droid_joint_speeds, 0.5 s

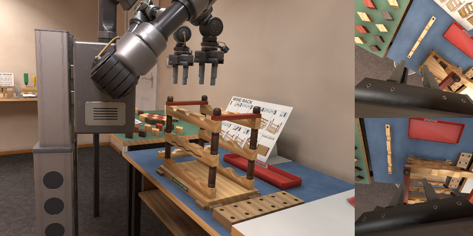R joints 137 -7 -105 89 -69 47 -27, 436 48 370, 0 0 -100, 58 -82 0, 44. L joints 151 35 -120 132 -64 41 39, 373 238 355, 1 0 -100, 57 -82 0, 44. Torso joints 665. Base. Camera 44 -1050 439, 24 95 -19, 97 -24 5

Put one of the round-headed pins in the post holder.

[-0.11, -0.13, -0.01, -0.16, -0.03, -0.06, 0.57, 0.60, -0.04, 0.04, 0.09, 0.27, 0.11, -0.12, -0.30, 0.60, 0.000, 0.000, 0.000, 0.000]
